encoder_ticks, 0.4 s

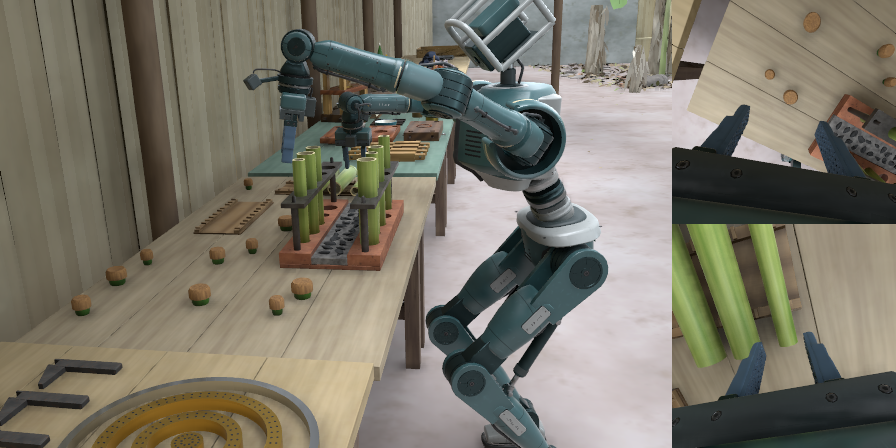R joints 76 80 -70 106 -99 103 -48, 390 -456 854, -5 -17 -98, -95 30 -1, 45. L joints 124 38 -110 48 -72 99 10, 585 379 1075, 18 -1 -98, 3 -100 2, 77. Torso joints 263. Base. Camera 546 1765 1350, -4 -95 -30, -100 5 -5
2907,2958,1251,3254,924,3219,1501,45,3459,2476,793,2590,1231,3171,2159,77,263,0,0,2048

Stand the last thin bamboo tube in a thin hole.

2879,2946,1227,3256,868,3213,1504,45,3459,2477,793,2590,1231,3171,2159,77,263,0,0,2048
